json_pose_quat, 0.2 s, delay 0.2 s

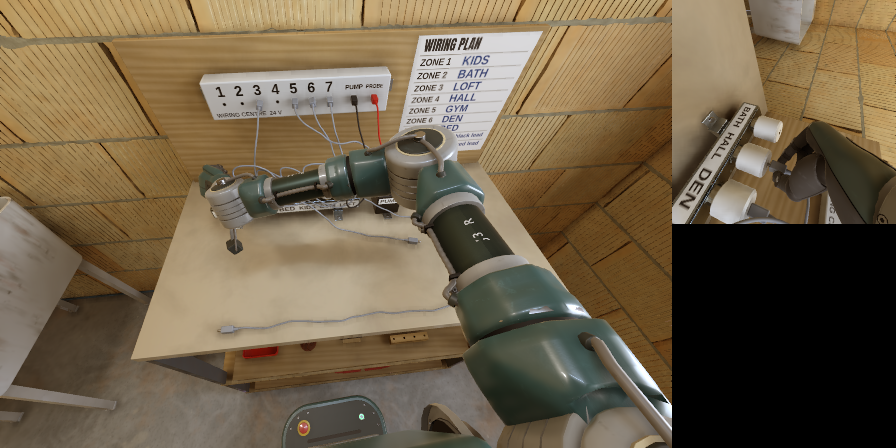R 640 172 137, 81 -27 -52, 31 95 -2, 3, tips 15 33 124, 16 57 126, 7 45 63, -10 43 56, -22 42 51. Base. Head -9 52. Camera 128 -12 587, 60 -9 -79, -15 -99 0
{"arm": {"position": [0.640, 0.172, 0.137], "rotation": [0.483, 0.131, 0.862, -0.082], "gripper": 0.003, "thumb": [0.015, 0.033, 0.124], "index": [0.016, 0.057, 0.126], "middle": [0.007, 0.045, 0.063], "ring": [-0.010, 0.043, 0.056], "little": [-0.022, 0.042, 0.051]}, "base": [0.000, 0.000, 0.000], "head": [-0.152, 0.910]}

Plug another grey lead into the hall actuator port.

{"arm": {"position": [0.640, 0.170, 0.130], "rotation": [0.481, 0.131, 0.863, -0.084], "gripper": 0.000, "thumb": [0.017, 0.050, 0.118], "index": [0.019, 0.039, 0.118], "ring": [-0.011, 0.043, 0.056]}, "head": [-0.153, 0.909]}
